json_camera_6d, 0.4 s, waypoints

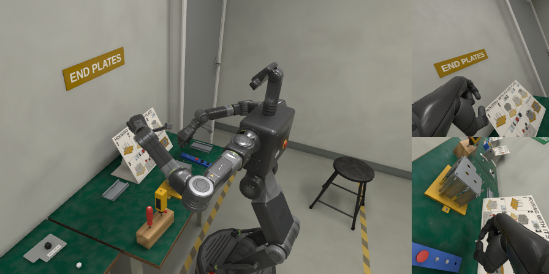R -139 59 1784, -28 69 66, -66 37 -66, 0, tips 18 35 106, 19 54 108, 7 44 67, -10 41 60, -21 40 54. L -289 -40 1306, -16 27 95, 44 88 -18, 7, tips 18 -31 106, 18 -63 108, 6 -44 74, -10 -40 66, -21 -39 60. Base. Camera 1138, 7 -84 -54
{"right": {"position": [-0.139, 0.059, 1.784], "rotation": [0.700, 0.622, -0.351, -0.656, 0.365, -0.661], "gripper": 0.000, "thumb": [0.018, 0.035, 0.106], "index": [0.019, 0.054, 0.108], "middle": [0.007, 0.044, 0.067], "ring": [-0.010, 0.041, 0.060], "little": [-0.021, 0.040, 0.054]}, "left": {"position": [-0.289, -0.040, 1.306], "rotation": [0.881, -0.393, 0.264, 0.445, 0.878, -0.176], "gripper": 0.007, "thumb": [0.018, -0.031, 0.106], "index": [0.018, -0.063, 0.108], "middle": [0.006, -0.044, 0.074], "ring": [-0.010, -0.040, 0.066], "little": [-0.021, -0.039, 0.060]}, "base": [0.000, 0.000, 0.000]}

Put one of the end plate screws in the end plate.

{"right": {"position": [-0.134, 0.093, 1.638], "rotation": [0.855, 0.494, -0.157, -0.414, 0.467, -0.781], "gripper": 0.001, "thumb": [0.018, 0.037, 0.105], "index": [0.019, 0.052, 0.107], "middle": [0.007, 0.044, 0.068], "ring": [-0.010, 0.041, 0.060], "little": [-0.022, 0.041, 0.053]}, "left": {"position": [-0.289, -0.040, 1.307], "rotation": [0.881, -0.392, 0.265, 0.444, 0.879, -0.176], "gripper": 0.007, "thumb": [0.018, -0.031, 0.106], "index": [0.018, -0.062, 0.108], "middle": [0.006, -0.044, 0.074], "ring": [-0.010, -0.040, 0.066], "little": [-0.021, -0.039, 0.060]}, "base": [0.000, 0.000, 0.000]}
